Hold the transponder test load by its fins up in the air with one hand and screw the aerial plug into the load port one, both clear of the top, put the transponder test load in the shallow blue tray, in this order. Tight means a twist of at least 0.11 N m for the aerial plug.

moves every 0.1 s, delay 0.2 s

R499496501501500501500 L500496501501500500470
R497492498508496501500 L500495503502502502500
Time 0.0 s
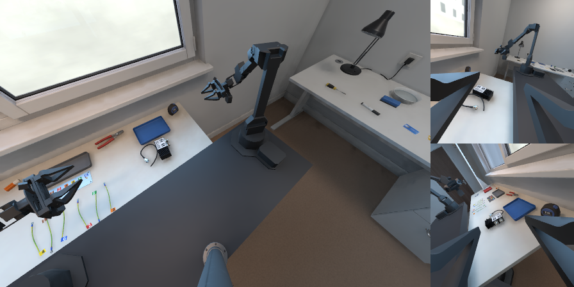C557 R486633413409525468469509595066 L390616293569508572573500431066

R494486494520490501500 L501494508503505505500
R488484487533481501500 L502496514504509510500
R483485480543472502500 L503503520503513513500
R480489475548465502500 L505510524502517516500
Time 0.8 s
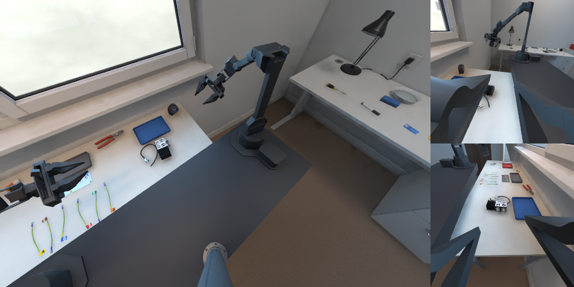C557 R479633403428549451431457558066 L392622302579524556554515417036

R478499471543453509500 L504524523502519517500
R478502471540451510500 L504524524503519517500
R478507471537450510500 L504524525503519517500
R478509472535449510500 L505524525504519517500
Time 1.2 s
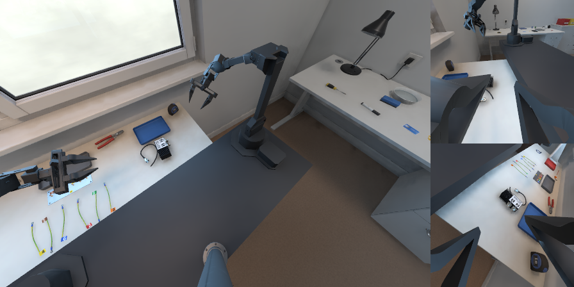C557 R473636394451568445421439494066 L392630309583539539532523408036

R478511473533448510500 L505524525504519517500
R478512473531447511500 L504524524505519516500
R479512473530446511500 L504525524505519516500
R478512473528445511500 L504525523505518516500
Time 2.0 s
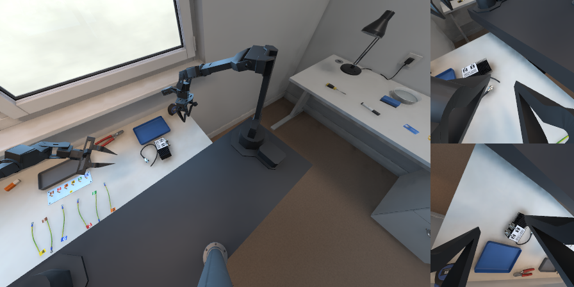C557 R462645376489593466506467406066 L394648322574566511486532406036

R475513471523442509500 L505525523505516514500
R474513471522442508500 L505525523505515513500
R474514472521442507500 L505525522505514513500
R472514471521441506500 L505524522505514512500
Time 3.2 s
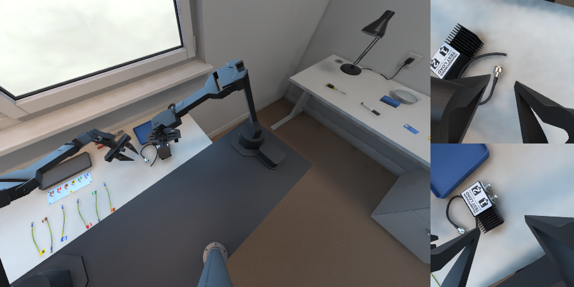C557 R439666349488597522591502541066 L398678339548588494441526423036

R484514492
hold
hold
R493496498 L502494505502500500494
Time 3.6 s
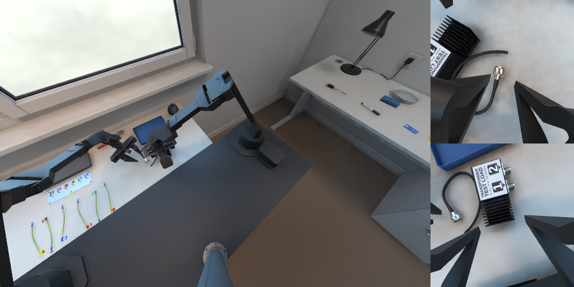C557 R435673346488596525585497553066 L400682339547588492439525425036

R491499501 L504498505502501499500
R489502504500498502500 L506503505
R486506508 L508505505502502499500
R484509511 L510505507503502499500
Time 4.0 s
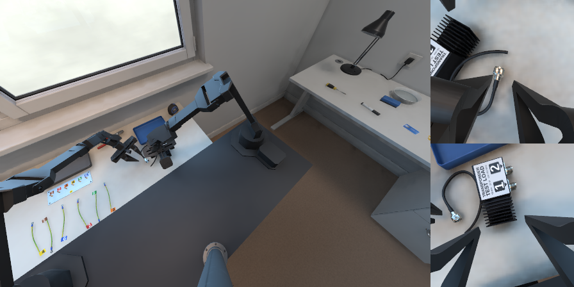C557 R434674346488596525584497554066 L400683339547588491439525425030

R482511512 L511503508
R482512511501500503500 L511503508504501499500
R484510509 L509501507
R487508507 L508500506
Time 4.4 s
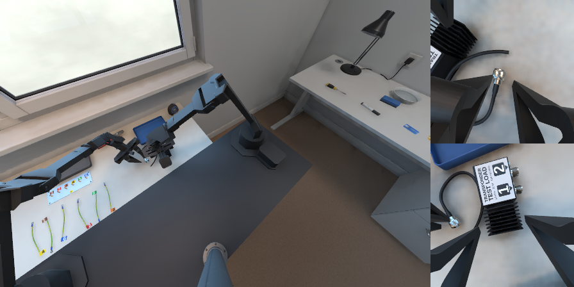C557 R431679349487596525584497554066 L403687339547588491438525426030

hold
hold
R494499502
hold
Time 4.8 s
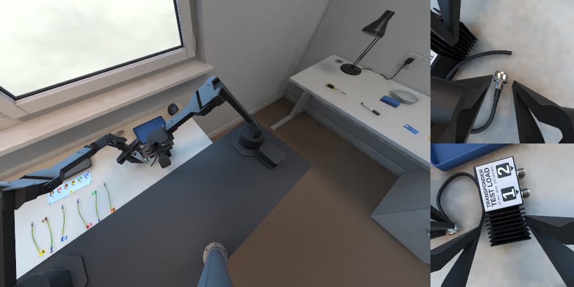C557 R429681350486596526584497555066 L404688340547588492438526426030

R495498503 L503493505
R496491504498502504500 L503487506504500500500
R498486505497504505500 L504481507505499500500
R501493507498504504500 L505480507506499500500
R503501508499504501500 L505479508
R502508508 L506478509507499500500
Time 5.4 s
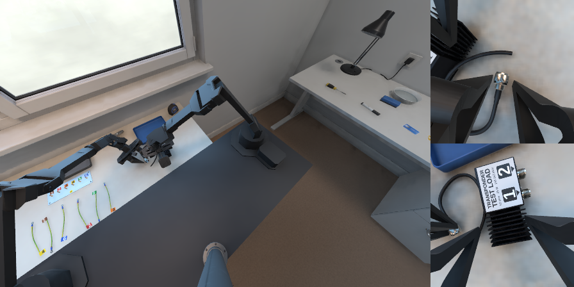C557 R429681351485596525585500553066 L404689339547588492438526426030

R501514509 L507479509
R499519511 L508480509
R497524512500501500500 L508482508505500500500
R496528513 L508489505503500500500
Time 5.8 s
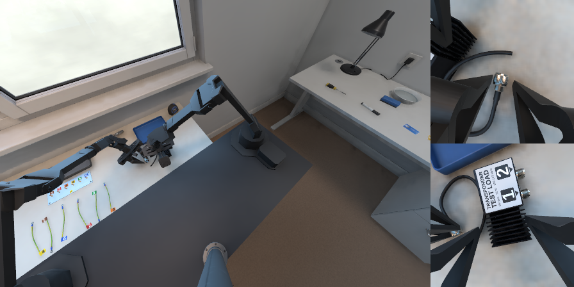C557 R428681351484596525585501552066 L405690340546589494439527426030

R498532513 L508497502501500500500
R502533511500502497500 L508499501
R495489499500500503500 L501487506503500499500
hold
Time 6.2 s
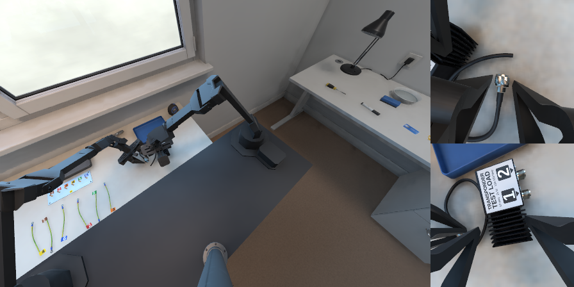C557 R425681352480595524584504553066 L405690340546589494439527425030

hold
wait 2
R494480499498501504500 L502479510506498500500
R491471500497502506500 L504472513507496500500
R494470500497503503500 L504471514508494500500
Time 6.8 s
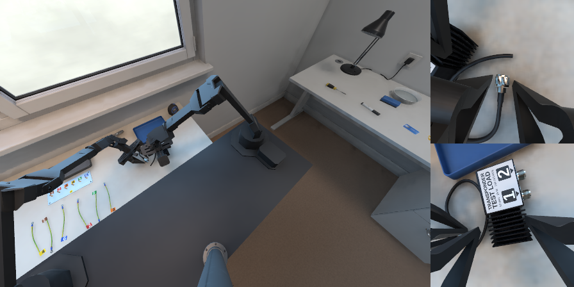C557 R425681352480595525584504554066 L405689340546589494439527425030

R497472501497502501500 L504471513508493499500
R499482501499501499500 L504472511507492499500
R498491501499501500500 L504473510507492499500
R496494501499501501500 L504474509506493499500
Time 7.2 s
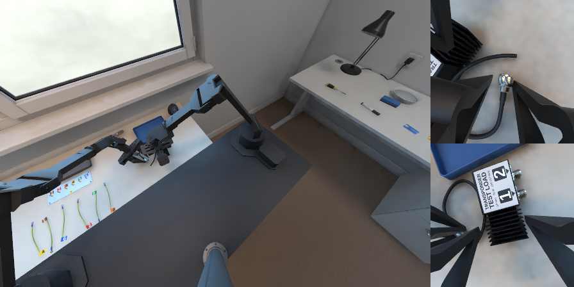C557 R427680352484596523585502552066 L405689341546589500445528422030

R494495501 L504474509506495499500
hold
hold
hold
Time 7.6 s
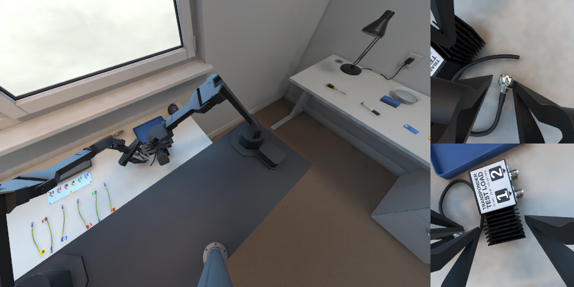C557 R427680352485596523586501552066 L406689341545589503449529419030

hold
R494496501501499502500 L502475509505499500500
R492498501501497502500 L501475508
R492500501 L501475507505500501500
R491501501 L501475507
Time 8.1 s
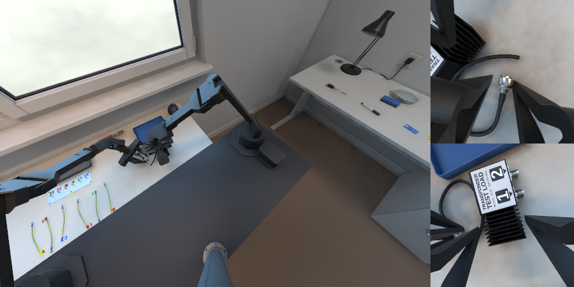C557 R427680353485596523586501552066 L405689341545589503450528418030

R492503502 L501475507
R492505504 L501477507505499500500
R492507505500500503500 L502483506504499500500
R491508506500501503500 L502489504503499500500
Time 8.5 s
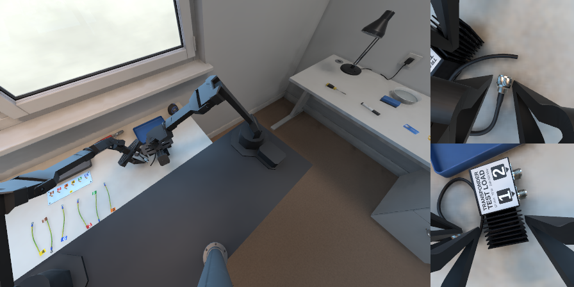C557 R427682353484596523584501554066 L405689340544590503449528418030

R491508505 L502491504502500500500
R492508505 L502493503
R491506504 L502494503
R491504503
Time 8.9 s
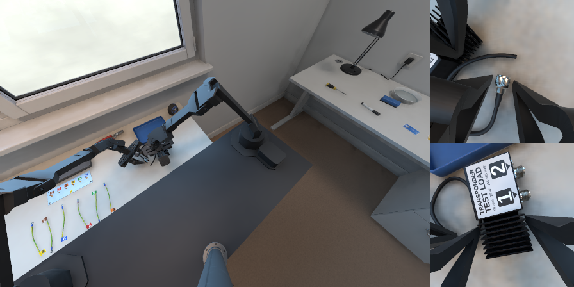C557 R426686354484596524585501553066 L405689340544590503450527418030

R492501503
R493498502
hold
hold
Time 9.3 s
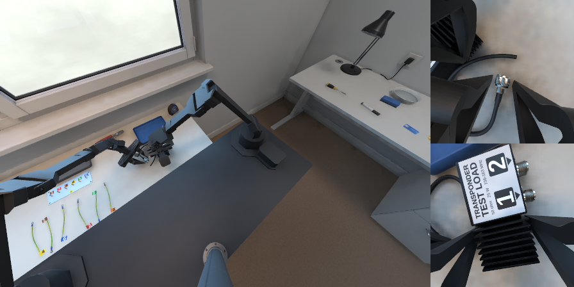C557 R425689355484596524585501553066 L405689340544590503450527418030

R493494501500500502460 L502494503502500500470
R493494501500500502460
R494494501500500502460
R494494501500500502490
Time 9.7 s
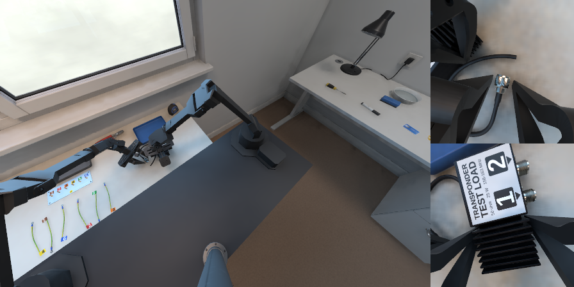C557 R425689355484596524585501553060 L405689340544590503450527418019

R494494501500500502490
R494494501500500502490
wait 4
R487465498500499506500 L500470506505500500500
R481437495500498509500 L498447508509499499500
R478413494499501511500 L497426504511499499500
R475394493497506514500 L496410501512498498500
R477393491491516516500 L494407492509493496500
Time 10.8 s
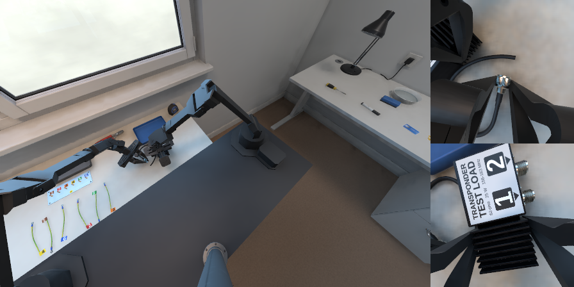C557 R426687355485596524584500554060 L405687339544590504450528418019

R481403490486526516500 L491412482503488493500
R483415490481533517500 L490422478494480487500
R483424493480536518500 L490433477486473482500
R484430494479537518500 L491444478480469479500
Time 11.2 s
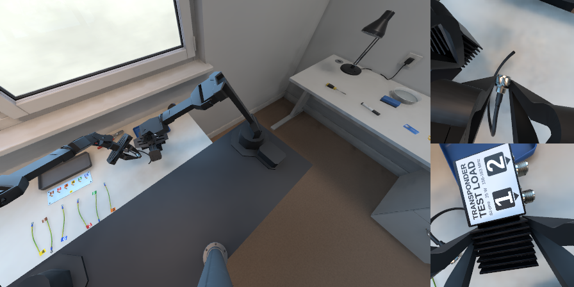C557 R422666352481596520593511536060 L403665335547588510458532415019

R484435494479537519500 L492452480477469478500
R487441494479537518500 L494457483475470477500
R488446493479537518500 L494461485473471476500
R489448493479537518500 L495470485470473476500
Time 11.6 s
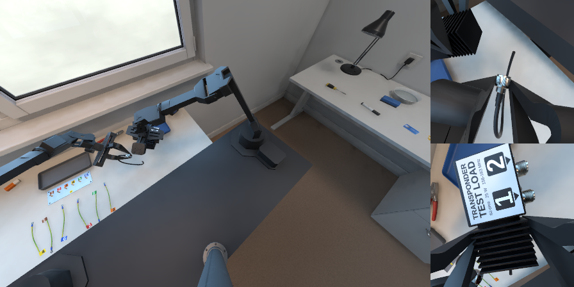C557 R420655350476597509597524492060 L400654328561579507494513401019

R490450493479537518500 L496478485467474475500
R489449493479537518500 L497480486466476475500
R489449492480536518500 L497482487465477475500
R489449492480536518500 L498483487464479474500
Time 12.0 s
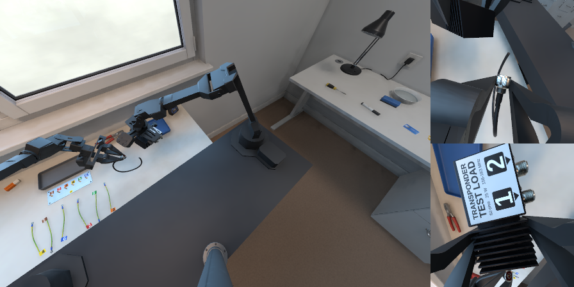C557 R417649347467594500580528447060 L399648322578562503523475406019

R490450492480536518500 L498482488463481474500
R490450491480535518500 L498481489463483473500
R490450492481535518500 L497481489463485473500
R490451492481535518500 L497482490463486472500
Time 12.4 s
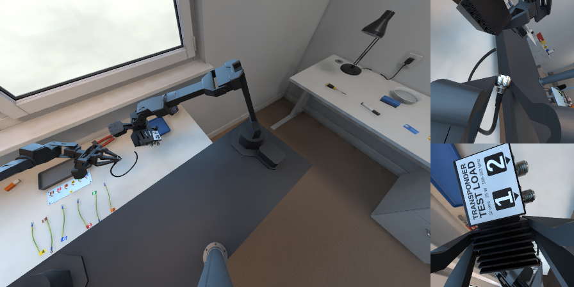C557 R415644345456590498547521414060 L398644318592540501530434431019

R490451492480535518500 L497482491462488471500
R490451491480535518500 L497482491462490471500
R489452491481535518500 L497483491462492470500
R487457491482534516500 L497483491463494470500
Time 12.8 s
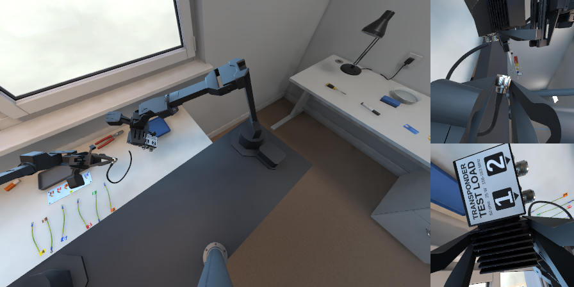C557 R412640344446584501505505400060 L398639315599512505513406469019

R484462489483533515500 L497483491463496469500
R482462488486526513500 L499483491463498469500
R484465488490519510500 L501483491463500468500
R488474491495511507500 L504483491464504467500
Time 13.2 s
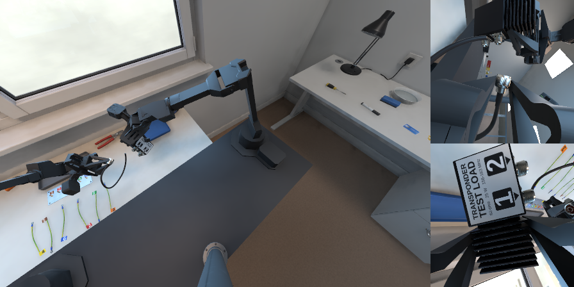C557 R409635341439579509466484407060 L398635312598484512482402511019

R492479495498505505500 L508483493468506468500
L514484498479509476500
R495484498 L519486503492509485500
L517489504
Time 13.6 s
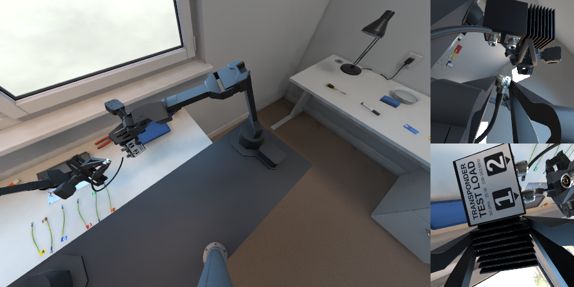C557 R407631339437577512455477414060 L399631310588458520453425548019

L511492504502504497500
hold
L501494502502501499500
hold
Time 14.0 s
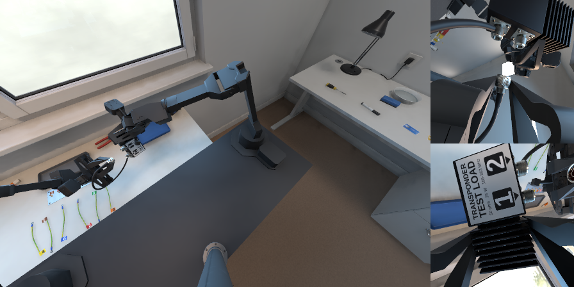C557 R407631339437577512455477414060 L404629310586451516451432554019

L498495503503501499500
L495495505504501499500
L492496507505502499500
L489498508506503498500
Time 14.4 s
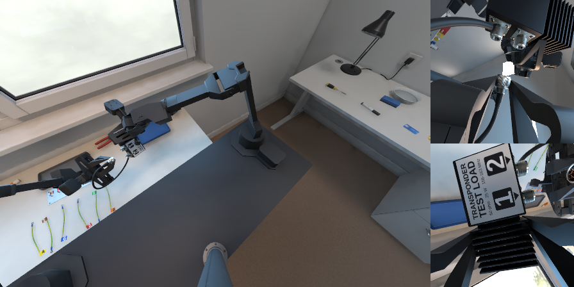C557 R407631339437577512455477414060 L403629311586451515451431554019

L488499510
L490499512505502497500
L496497513
L502496513
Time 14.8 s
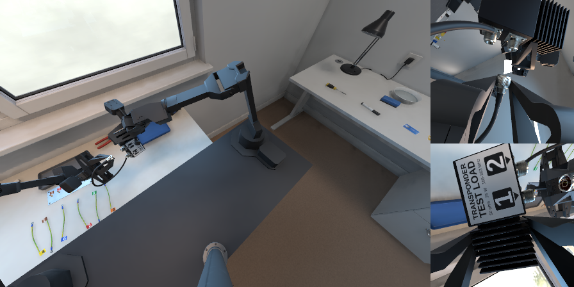C557 R407631339437577512455477414060 L401630313585449511451430552019

L508494512502501499500
L513494511501501500500
L515494510501500501500
L515494510
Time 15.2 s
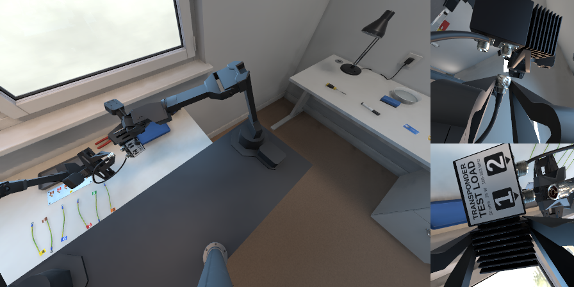C557 R407631339437577512455477414060 L402630317585448509451430552019

L512494509
L509495509
hold
L503496505
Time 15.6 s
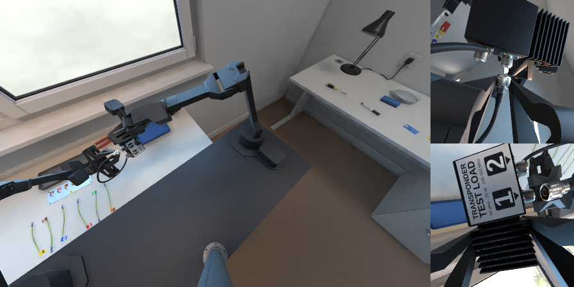C557 R407631339437577512455477414060 L406629319585449510452430552019

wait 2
R497485499
R500487500500500501500 L503498503502499502500
R504490501501501499500 L505501504502499505500
R506491502501501497500 L506503504503498506500
